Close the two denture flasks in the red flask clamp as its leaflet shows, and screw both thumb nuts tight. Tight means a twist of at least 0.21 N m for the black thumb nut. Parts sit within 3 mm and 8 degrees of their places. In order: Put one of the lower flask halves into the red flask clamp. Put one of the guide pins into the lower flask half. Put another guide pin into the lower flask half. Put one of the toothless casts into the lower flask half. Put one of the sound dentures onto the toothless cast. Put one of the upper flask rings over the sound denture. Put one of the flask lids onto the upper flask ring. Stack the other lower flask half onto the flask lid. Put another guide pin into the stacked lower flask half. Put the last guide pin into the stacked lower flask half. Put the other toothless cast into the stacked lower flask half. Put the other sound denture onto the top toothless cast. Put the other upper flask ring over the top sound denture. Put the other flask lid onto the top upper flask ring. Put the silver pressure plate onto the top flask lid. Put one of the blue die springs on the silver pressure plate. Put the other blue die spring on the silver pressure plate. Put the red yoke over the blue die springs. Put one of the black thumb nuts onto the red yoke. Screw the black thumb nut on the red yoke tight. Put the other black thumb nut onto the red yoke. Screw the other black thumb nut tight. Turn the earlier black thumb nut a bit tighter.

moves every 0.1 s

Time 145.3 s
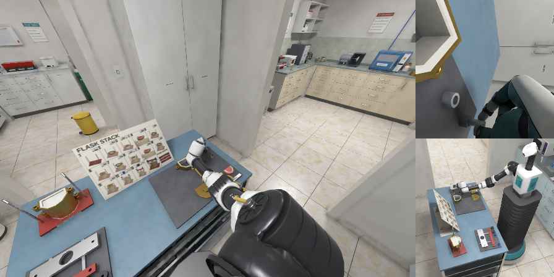C538 R496663431557571540443500582000t515538624i516557625m506544567r490540559l479539553e515616320 E449538

R501488498m500500497
R500486497m500500497r499501499l500501499
R498482496
R493477489500502499500
R486472479500504499500i502489496m500501499r500501499l500501499
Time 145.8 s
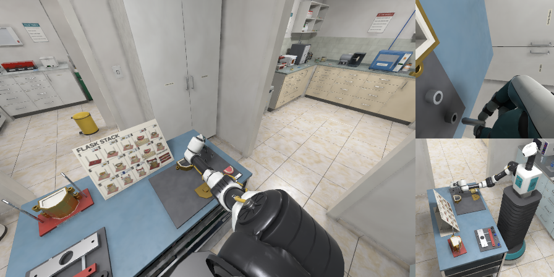C538 R495655429558571540443500582000t515538624i516557625m506544563r490541557l479541552e517617319 E449538

R479470470500505500500
R476470466500506500500
R474472464500506499500
R474473464500507499500
R476476467500506500500
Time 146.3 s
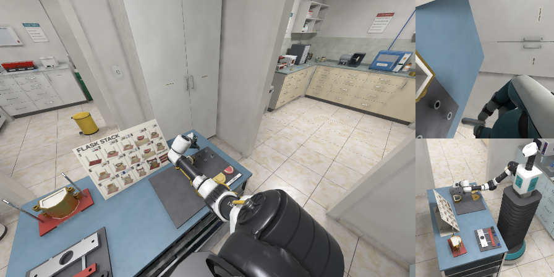C538 R482641411562570534452500588000t515538624i516557625m507545562r490542556l478542551e511621312 E449538

R481481474500505500500
R488487483
R495493492
R500497497499501500500
hold
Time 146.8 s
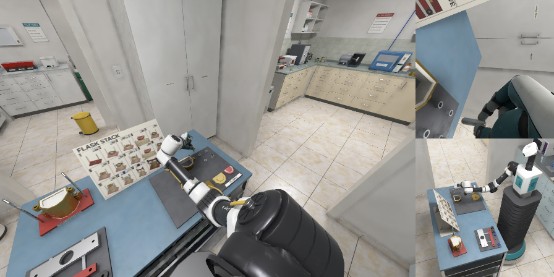C538 R477635404564571531456500590000t515538624i516557625m507545562r490542556l478542551e505622309 E449538

R500498499
B500501503
B501504511
B502507523
B503511536
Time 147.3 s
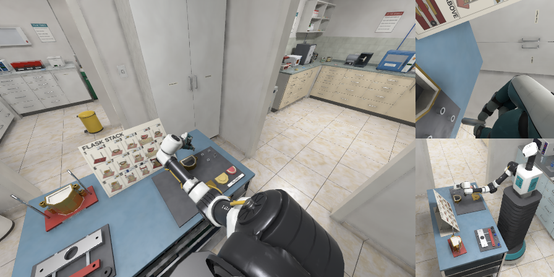C538 R477635404564571530457501590000t515538624i516557625m507545562r490542556l478542551e502622308 E449538

B504515547
B505519556
B506521564
B506523570
B506524575
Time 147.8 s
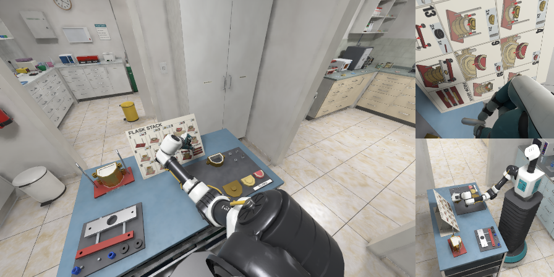C538 R477635403564571530457501590000t515538624i516557625m507545562r490542556l478542551e504622308 E449538

B506524576
B506525577
B505525574
B505523570
B505520563
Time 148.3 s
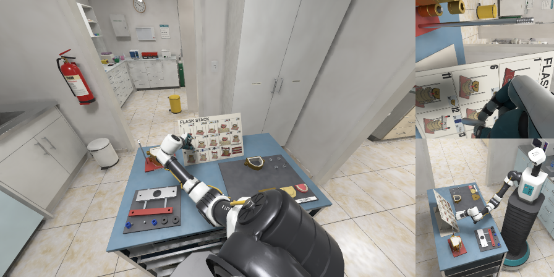C538 R477635404564571530457501590000t515538624i516557625m507545562r490542556l478542551e505622309 E449538

B505517554
B504514545
B503511533
B502507522
B500503510
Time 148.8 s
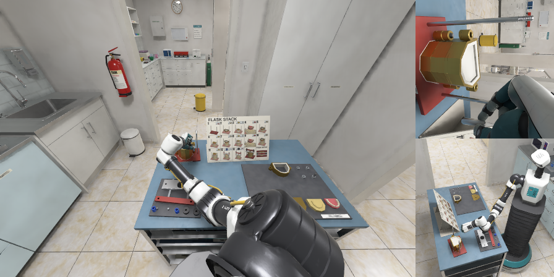C538 R478635404564571530457501590000t515538624i516557625m507545562r490542556l478542551e506622309 E449538

hold
hold
hold
hold
hold
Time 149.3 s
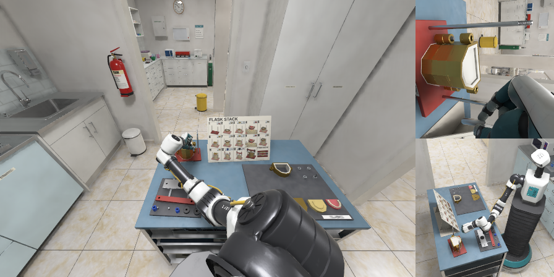C538 R477635404564571530457501590000t515538624i516557625m507545562r490542556l478542551e504622309 E449538

hold
hold
hold
R500500513501500501500
R499501529
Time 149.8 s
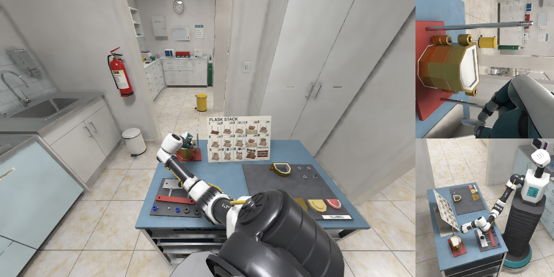C538 R477636406563571531456500590000t515538624i516557625m507545562r490542556l478542551e504621310 E449538

R499502541501501502500
R498502544502501503500
R498502540
R499501531502499502500
R500498517
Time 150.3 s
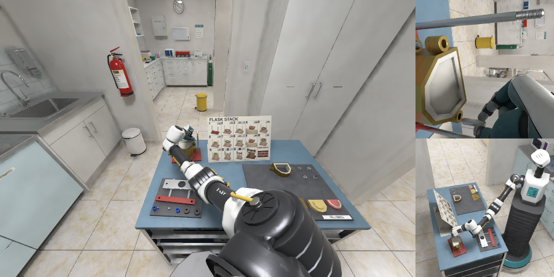C538 R476638428561573531457497590000t515538624i516557625m507545562r490542556l478542551e497608322 E449538

hold
Rt502510497r500501500
R500498498
hold
R500499499501502500500
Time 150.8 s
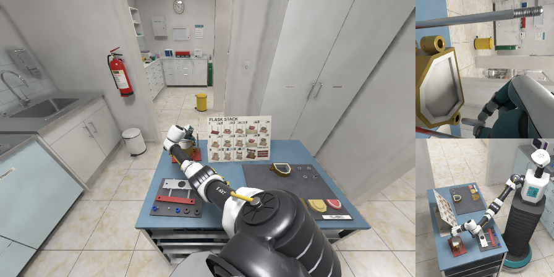C538 R476638429561573532457496590000t516537624i516557625m507545562r490543556l478542551e497607323 E449538

R499500500502503499500
R499503499502503499500
R500506498
R501507498
R501505499
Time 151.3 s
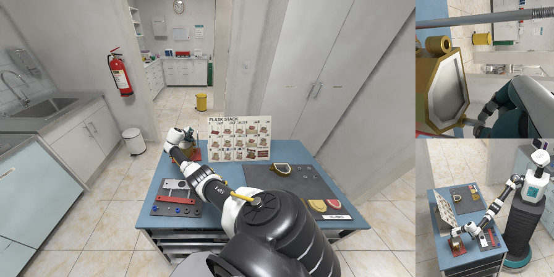C538 R476642429563571531461495592000t516537624i516557625m507545562r490543556l478542551e495606323 E449538

hold
R500498498
hold
R500498498
R500499498
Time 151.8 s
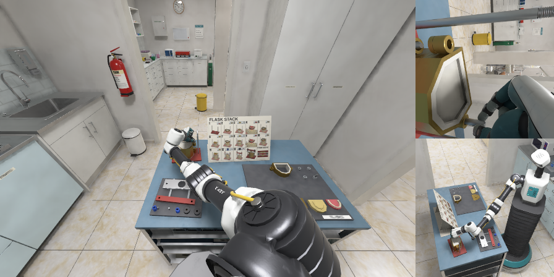C538 R476642429563571531460495592000t516537624i516557625m507545562r490543556l478542551e495606323 E449538

R500503498
R500508498
R500506499
R500500499
hold
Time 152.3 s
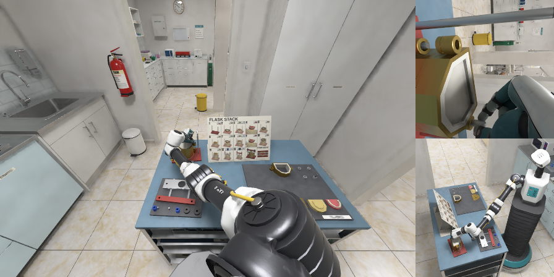C538 R476645429563571531460495592000t515537624i516557625m507545562r490543556l478542551e495606323 E449538

hold
Rt501508498i501492498
Rt500503499i500497499
Rt500499500i500501500
Rt501497500i500503500
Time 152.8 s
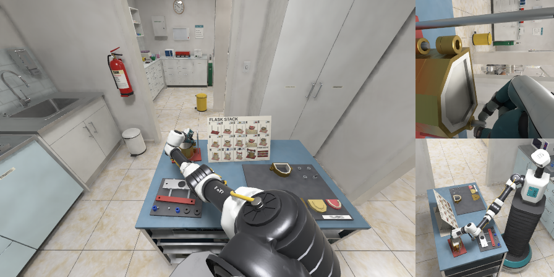C538 R476645429563571531460495592001t514536624i516558625m507545562r490543556l478542551e495606323 E449538

Rt501495500i500505500
Rt500493500i499506500m500499505r500499502l500498504
Rt500495500i499503500m500499504r500498506l500499503
Rm500499508r500499504l501498506
R501495498m500500505l501499504
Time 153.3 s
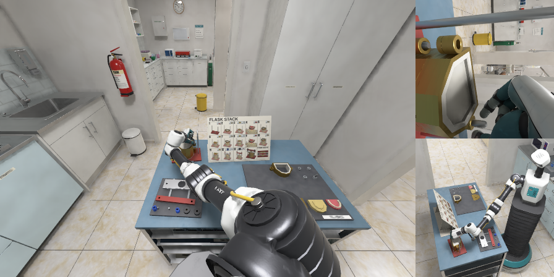C538 R476645429563571531460495592009t515530624i515564625m507543569r490541561l479540556e495606323 E449538

R500485498m500500503r500500502l500500503
R500474497m500500502l500500502
R497472492500500501500m500500502r500500502
R495478485499500502500r500500502
R490488472498499504500i500501500m499500502r500500502l501500501
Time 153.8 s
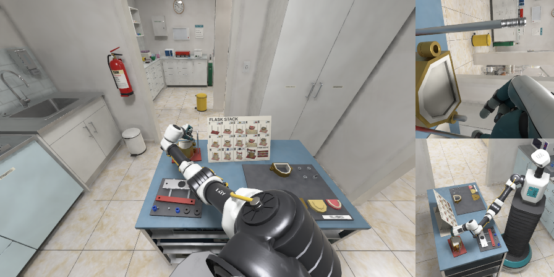C538 R474635425561573531460494592009t515529624i515564625m507544572r490541564l478539559e496608322 E449538

R486496462497498507500
R490503457495497510500m500500502r500499501l500500501
R497507459493497512500m500500501r500499501
R506510465492496514500r500499501
R513510472491496515500i500499500
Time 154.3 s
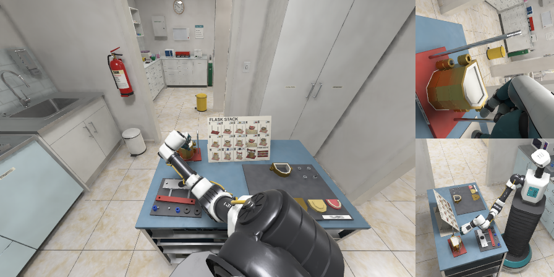C538 R472639405541587526455495589010t515529624i515565625m506543574r490540566l478539560e507621312 E449538

R519510478490496515500
R522511483490495516500
R524511487490495516500
R527510491490495515500
R532510497489495514500
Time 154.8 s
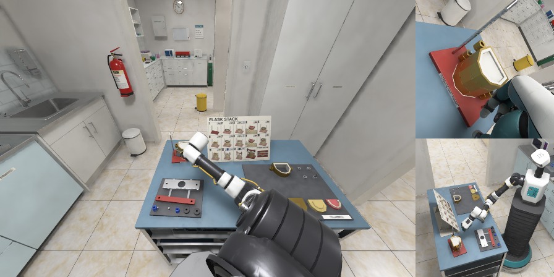C538 R481646397516598513448497586010t515529624i515564625m506543574r490540566l478539560e539620314 E449538

R537510505489495514500
R541509515490496513500
R543507523491497512500
R536503524494498509500
R527500521496499506500
